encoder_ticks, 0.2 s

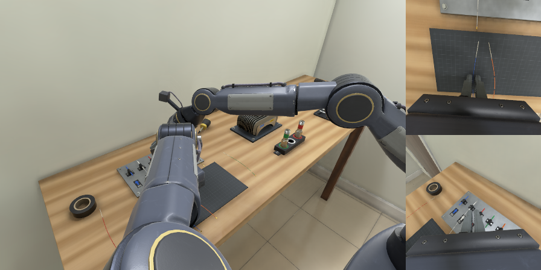R joints -34 70 -14 40 14 37 -26, 707 186 97, 50 50 -71, 70 -71 0, 4. L joints 33 46 54 89 122 -77 35, 515 227 20, 0 0 -100, -2 -100 0, 7. Torso joints 442. Camera 209 420 499, 63 -54 -56, -64 -77 1
1663,2846,1886,2505,2208,2474,1750,4,2418,2577,2666,3059,3438,1175,2446,7,442

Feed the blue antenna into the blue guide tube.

1662,2845,1886,2506,2208,2473,1750,7,2421,2582,2661,3065,3432,1184,2448,9,442
